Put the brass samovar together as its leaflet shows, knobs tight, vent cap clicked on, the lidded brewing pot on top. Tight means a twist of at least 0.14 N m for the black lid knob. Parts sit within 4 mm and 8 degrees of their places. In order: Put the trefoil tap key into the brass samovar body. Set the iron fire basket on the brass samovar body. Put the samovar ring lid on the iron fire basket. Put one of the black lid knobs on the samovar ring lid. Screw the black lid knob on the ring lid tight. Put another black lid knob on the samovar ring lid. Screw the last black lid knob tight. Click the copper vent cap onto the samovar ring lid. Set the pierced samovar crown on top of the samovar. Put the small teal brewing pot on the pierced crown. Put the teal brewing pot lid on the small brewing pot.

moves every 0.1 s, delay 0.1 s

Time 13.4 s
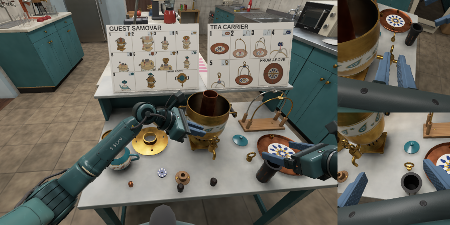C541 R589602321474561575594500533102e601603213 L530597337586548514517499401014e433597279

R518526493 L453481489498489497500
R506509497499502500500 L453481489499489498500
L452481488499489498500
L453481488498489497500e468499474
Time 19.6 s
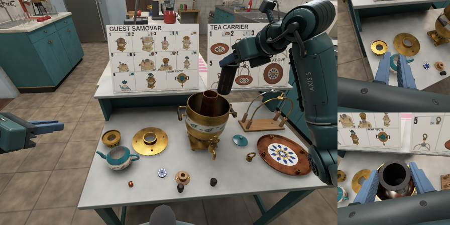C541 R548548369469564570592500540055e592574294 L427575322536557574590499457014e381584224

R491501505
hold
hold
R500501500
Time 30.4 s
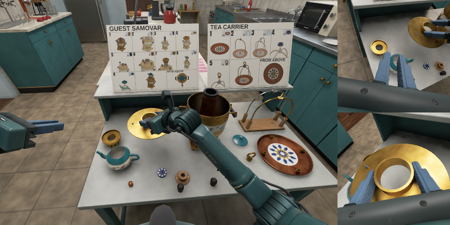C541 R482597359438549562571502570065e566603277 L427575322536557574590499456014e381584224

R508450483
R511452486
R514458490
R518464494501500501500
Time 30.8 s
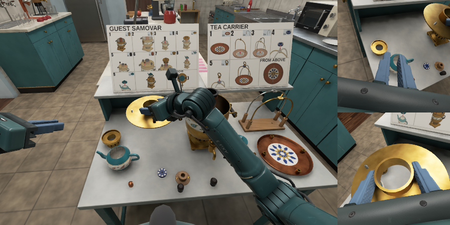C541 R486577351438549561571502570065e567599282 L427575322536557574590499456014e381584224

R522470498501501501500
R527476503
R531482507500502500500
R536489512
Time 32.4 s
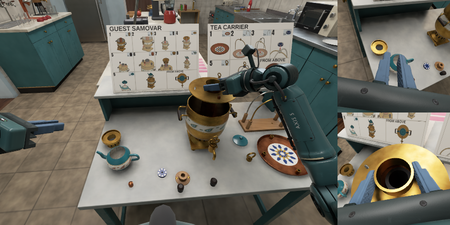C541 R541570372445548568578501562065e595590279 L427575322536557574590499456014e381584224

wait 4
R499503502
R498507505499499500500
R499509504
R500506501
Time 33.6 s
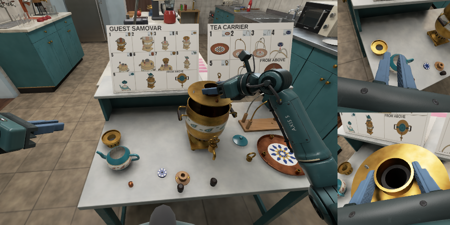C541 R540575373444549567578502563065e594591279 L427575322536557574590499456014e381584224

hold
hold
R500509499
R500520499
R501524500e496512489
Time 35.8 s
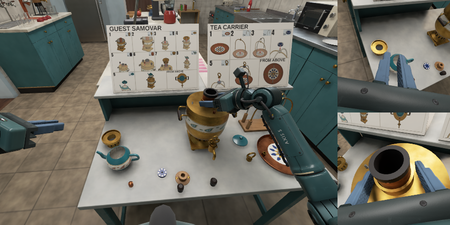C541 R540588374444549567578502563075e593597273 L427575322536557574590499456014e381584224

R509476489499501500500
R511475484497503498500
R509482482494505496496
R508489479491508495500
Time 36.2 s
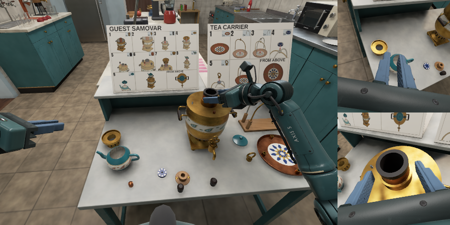C541 R543580369446551567579502561075e597594273 L427575322536557574590499456014e381584224

R508493476488510493500
R507496475487511492500
R506498475487511493500
R502503475487511493500
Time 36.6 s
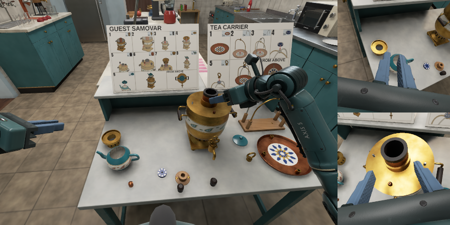C541 R547577359461566565587503549071e600590276 L427575322536557574590499456014e381584224

R497508475486510493500e499490511
R492514476486511494500e502487511
R489520476486511495500e504486510
R484527476485511496500e502486511
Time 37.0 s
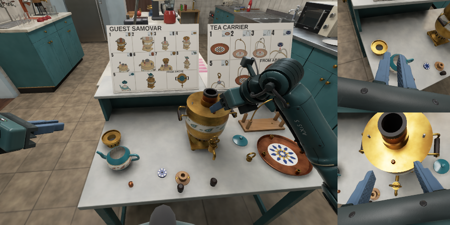C541 R546580348478581555594502534071e600586280 L427575322536557574590499456014e381584224

R479532476485511496500e499486513
R475537477485511497500e494489513
R472541477485511497500e490492514
R471542477486511497500e486493515
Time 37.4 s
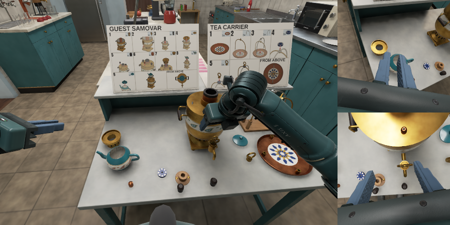C541 R537594338492592538599502517071e600580285 L427575322536557574590499457014e381584224

R471541477486510498500e484494515
R472542476486508498500e483496513
R474542475488506498500e481506507
R477542474490502499500
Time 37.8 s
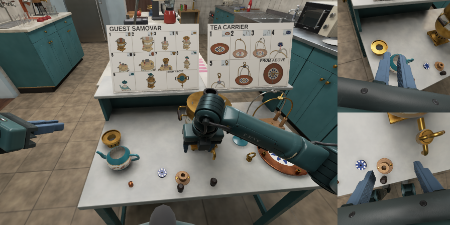C541 R525612328500598518600499502071e593578291 L427575322536557574590499457014e381584224

R479543473491498500500
R480543472492495501500
R483540473494494502500
R490525483497496502500
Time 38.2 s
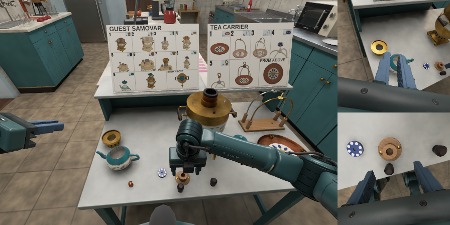C541 R515631317502600505600498503071e585586289 L427575322536557574590499456014e381584224

R496509494
R499500500500500500500
hold
R500502500500500500480
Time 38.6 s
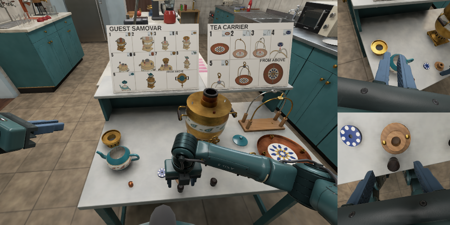C541 R512638313500600502600500507071e584589287 L427575322536557574590499456014e381584224

R500512500499499501500
R500523500498498501500
R500523500
R500517500
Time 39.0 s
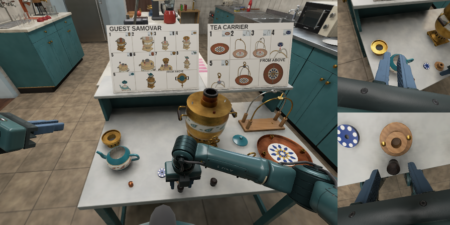C541 R512643313499600500600501508051e584590286 L427575322536557574590499456014e381584224

R500508500
R500503500
hold
R500500500500500500464
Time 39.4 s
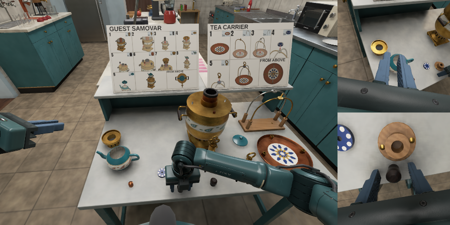C541 R512647313499600500600501508051e583591285 L427575322536557574590499456014e381584224

hold
hold
hold
hold
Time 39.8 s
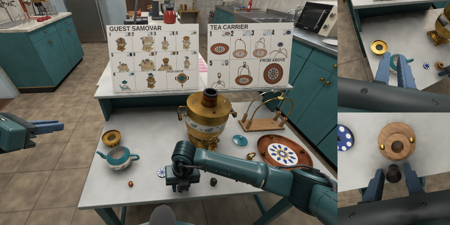C541 R512647313499600500600501508031e583591285 L427575322536557574590499456014e381584224

hold
hold
hold
R500487500
R500473503
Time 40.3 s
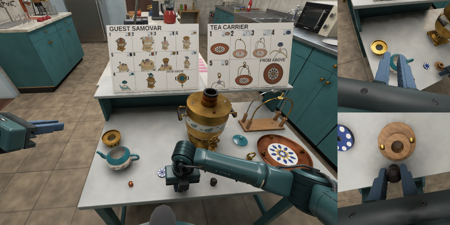C541 R512647313499600500600501508024e583591285 L427575322536557574590499456014e381584224

R503465512500498500500
R505463521500496500500
R506462529500493500500
R506461533499491500500
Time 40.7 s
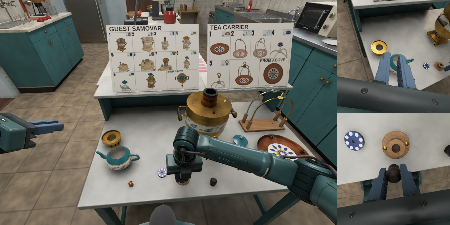C541 R513634317499600500599501512024e584586290 L427575322536557574590499456014e381584224

R503459534499488500500
R500458534500486500500
R499458534501485500500e490467520
R499458534500485500500e490462520
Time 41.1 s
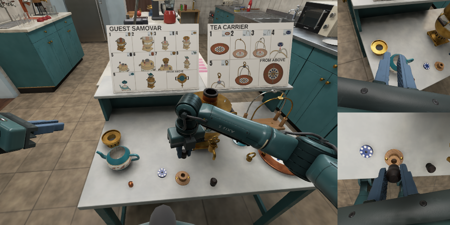C541 R515616331499600500596501529024e582575298 L427575322536557574590499456014e381584224

R499458533500484500500e488462518
R499457534500484500500e487461515
R499457534501485500500e484461513
R500459533501485500500
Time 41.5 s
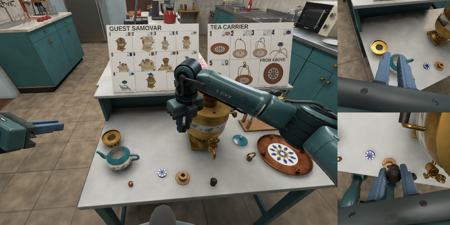C541 R514597346499600499586501551024e577558305 L427575322536557574590499457014e381584224

R505467532500484500500
R512475531500483500500
R522488529500482500500
R527498525501483500500
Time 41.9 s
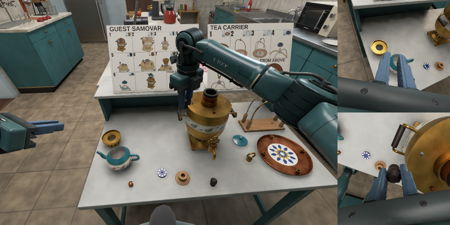C541 R516583359500600499572501570024e569546309 L427576322536557574590499457014e382584224

R519502516501489500500
R507501506
hold
hold
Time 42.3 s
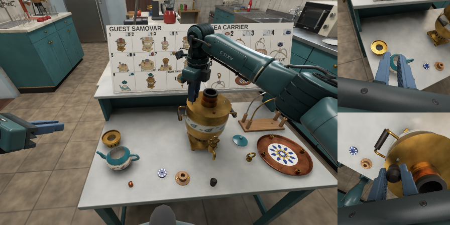C541 R523582367499600499559501581024e570544309 L427576322536557574590499456014e381584224

R501502501499493500500
R501503503499485500500
R500503503500482500500
R500503503500481500500
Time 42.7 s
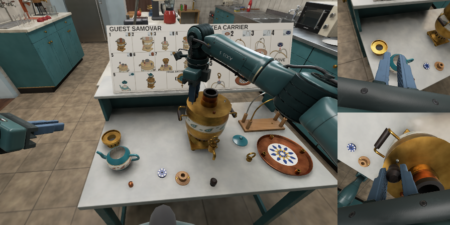C541 R524583367500600499550501587024e569543309 L427576322536557574590499456014e381584224

R500503503500482500500
R500503503500482500500
R500503503500482500500
R500503503500484500500
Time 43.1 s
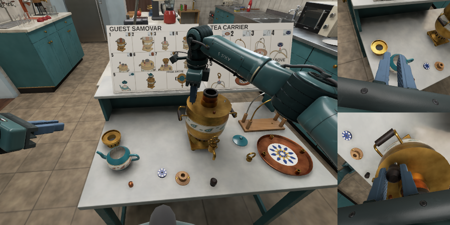C541 R524584368500600499524501597024e568543309 L427576322536557574590499456014e381584224

R500505502500490500500
R500507501
R500508500
R500507500
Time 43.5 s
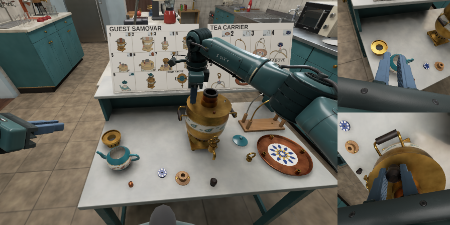C541 R524586369500600499509501600024e567544309 L427576322536557574590499456014e381584224

hold
R500502500
hold
hold
R500500500
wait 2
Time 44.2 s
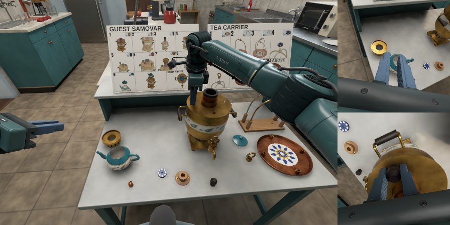C541 R524588369500600499509501600024e567544309 L427576322536557574590499456014e381584224

hold
R500501500500522500504
R500502500500545500500
R500502500501554500500
R500502500501555500500
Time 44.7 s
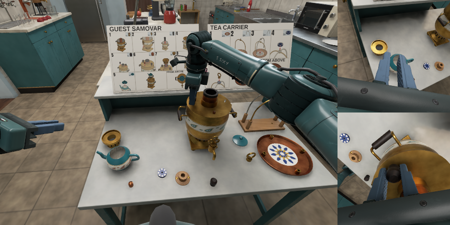C541 R524588369500600499540501592024e567545309 L427576322536557574590499456014e381584224

R500502500501555499500
R500502500501555499500
R500502500501555499500
R500502500501555499500
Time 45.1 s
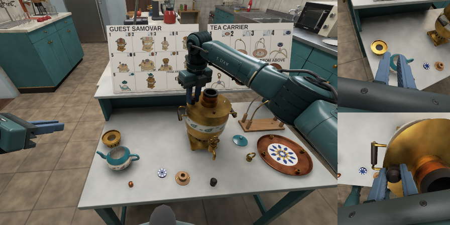C541 R524588369500600500594500534024e567546309 L427576323536557574590499456014e381584224

R500502500501554499500
R500502500501555499500
R500502500501555499500
R500502500501555499500
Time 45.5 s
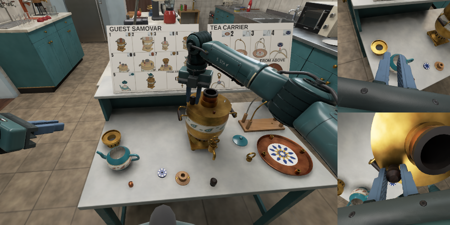C541 R524588370500600500589500454024e567547309 L427576323536557574590499456014e381584224

R500502500501555499500e497508499
R500502500501555499500
R500502500501555500500
R500502500501555500500
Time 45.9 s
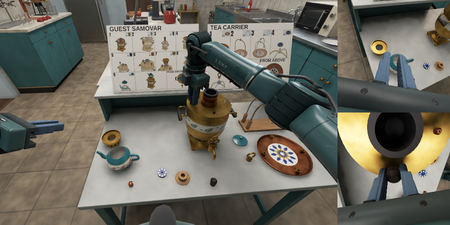C541 R524588369501600500527500404024e566549309 L427575322536557574590499456014e381584224

R499502500501555499500
R500502500501550499510
R500502500501532500506
hold
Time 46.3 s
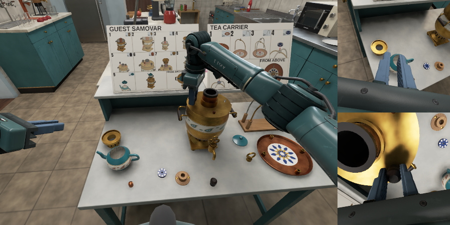C541 R524588369501600500451500413026e565550309 L427575322536557574590499456014e381584224

R500500500500502500500
hold
hold
R500499500500477500500
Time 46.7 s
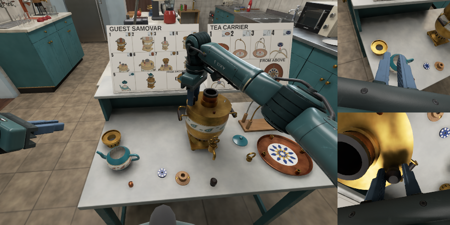C541 R524589369501600500442500419030e565550309 L427575322536557574590499456014e381584224

R500499500499454500500
R500500501499446500500
R500501501499446501500
R500500500499445501500
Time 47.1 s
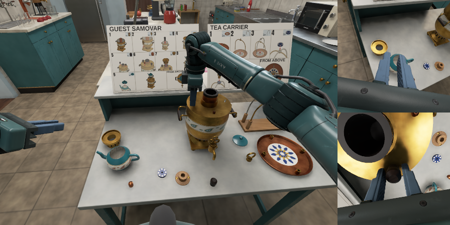C541 R524589369501600500501500400030e566549309 L427575322536557574590499456014e381584224

R500499500499445501500
R500500500499446501500
R500500500500445500500
R500500500500445500500
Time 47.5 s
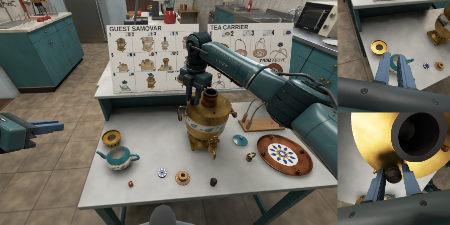C541 R524588369500600500574500432030e567547309 L427575322536557574590499456014e381584224

R500500500499445500500
R500500500499445501500
R499500500499445501500
R500500500499445500500
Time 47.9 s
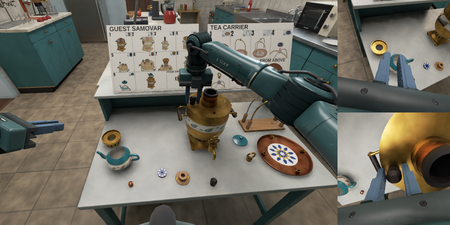C541 R524588369500600500600500508030e568546309 L427575322536557574590499456014e381584224

R500500500499446500500
R500500500499446501500
R501500500499446501500
R501500500499445501500
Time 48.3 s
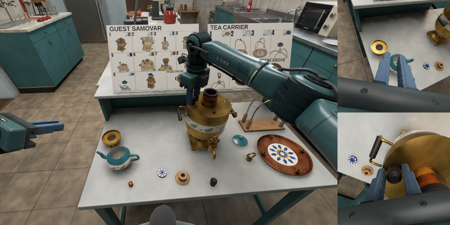C541 R524588369500600499562501578030e568545309 L427575322536557574590499456014e381584224

R500500500499445500500
R500500500499446500500
R500500500499446501500
R500500500499445501500
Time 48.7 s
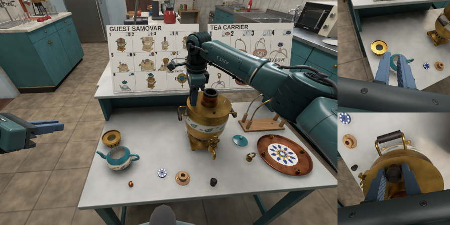C541 R524588369500600499486501599030e567543309 L427575322536557574590499456014e382584224

R500500500499445500500e498501500
R500500500499446500500
R500500500499445501500
R500500500499445501500
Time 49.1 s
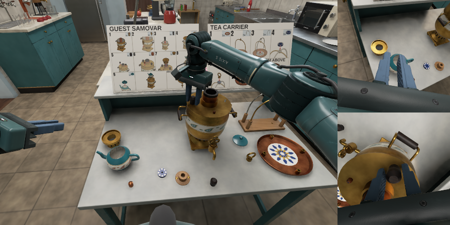C541 R524588369501600499418502557030e567543309 L427575322536557574590499456014e381584224

R500500500499445500500
R500500500499446500500
R500500500499449501500
R500499500500467501500
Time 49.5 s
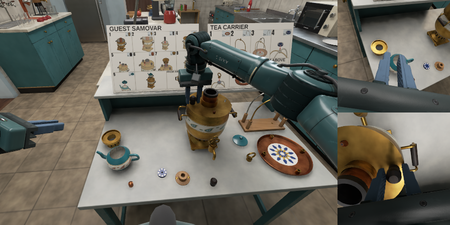C541 R524588369501600499402501479030e567542309 L427575322536557574590499456014e381584224

R500499500500489500500
hold
R500501500500500500489
hold
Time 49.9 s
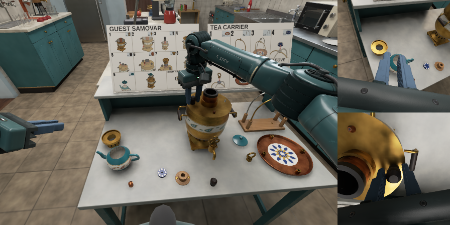C541 R524588369501600499408501461030e567542309 L427575322536557574590499456014e381584224

hold
hold
hold
R500500500500500500493
R500500500500500500504
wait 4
R500500500500523500500
R500500500501546499500
